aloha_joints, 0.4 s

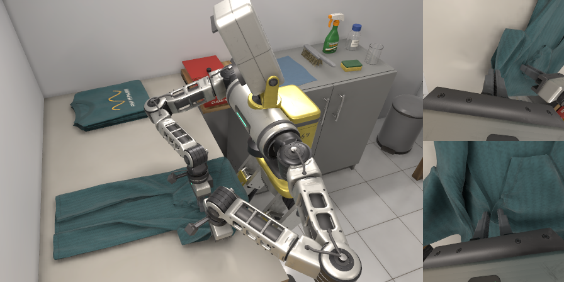R joints 74 9 -91 114 -109 82 105, 279 73 804, 0 19 -98, 0 -98 -19, 20. L joints 75 80 -75 139 -83 80 58, 287 224 881, 0 -26 -97, 0 -97 26, 3. Torso joints 330. Base. Camera 472 742 1748, -24 -69 -68, -94 33 -1
[1.317, 1.402, -1.308, 2.426, -1.453, 1.389, 1.007, 0.02, 1.283, 0.157, -1.596, 1.993, -1.907, 1.440, 1.835, 0.18, 0.330, 0.000, 0.000, 0.000]

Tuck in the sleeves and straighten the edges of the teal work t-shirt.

[1.317, 1.402, -1.308, 2.426, -1.452, 1.388, 1.007, 0.00, 1.308, 0.122, -1.617, 1.962, -1.868, 1.513, 1.844, 0.04, 0.330, 0.000, 0.000, 0.000]
